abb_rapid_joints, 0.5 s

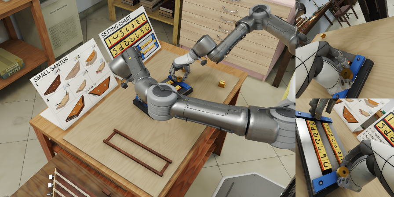R joints 72 56 -83 120 44 -57 66, 626 -97 894, -1 0 -100, 88 47 -1, 23, tips 15 31 134, 25 71 135, 6 70 135, -11 47 60. L joints 82 36 -76 59 128 -91 -97, 677 131 895, -3 1 -100, 71 70 -2, 24, tips 15 -30 134, 26 -70 135, 7 -71 135, -12 -47 60. Torso joints 675. Base. Camera 116 920 1843, 41 -59 -70, -82 -57 0
T_ROB_R: MoveAbsJ [71.6,55.9,-82.6,120.4,44.3,-57.2,66.1], vmax, fine, tool0;
T_ROB_R: g_MoveTo 23.2;
T_ROB_R: Set_thumb [15.4,31.1,134.1];
T_ROB_R: Set_index [25.2,70.8,135.1];
T_ROB_R: Set_middle [5.9,70.2,135.0];
T_ROB_R: Set_ring [-10.6,46.7,60.5];
T_ROB_L: MoveAbsJ [82.0,35.6,-75.5,59.0,127.9,-91.4,-96.8], vmax, fine, tool0;
T_ROB_L: g_MoveTo 23.8;
T_ROB_L: Set_thumb [15.2,-30.3,134.0];
T_ROB_L: Set_index [26.2,-70.1,135.2];
T_ROB_L: Set_middle [7.0,-70.5,135.0];
T_ROB_L: Set_ring [-11.5,-46.7,60.2];
Set_torso [675.3];
Set_base [0.0,0.0,0.0];

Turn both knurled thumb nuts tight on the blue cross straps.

T_ROB_R: MoveAbsJ [70.1,45.8,-79.2,120.3,39.3,-90.7,104.0], vmax, fine, tool0;
T_ROB_R: g_MoveTo 8.4;
T_ROB_R: Set_thumb [15.3,55.8,126.0];
T_ROB_R: Set_index [23.5,58.9,131.6];
T_ROB_R: Set_middle [5.9,58.9,130.6];
T_ROB_R: Set_ring [-10.6,46.0,60.8];
T_ROB_L: MoveAbsJ [84.4,23.5,-75.9,47.0,116.0,-112.2,-129.5], vmax, fine, tool0;
T_ROB_L: g_MoveTo 9.0;
T_ROB_L: Set_thumb [16.2,-55.6,125.5];
T_ROB_L: Set_index [24.0,-58.0,131.2];
T_ROB_L: Set_middle [6.5,-59.1,130.2];
T_ROB_L: Set_ring [-11.1,-46.1,60.4];
Set_torso [676.7];
Set_base [-0.1,0.0,0.0];
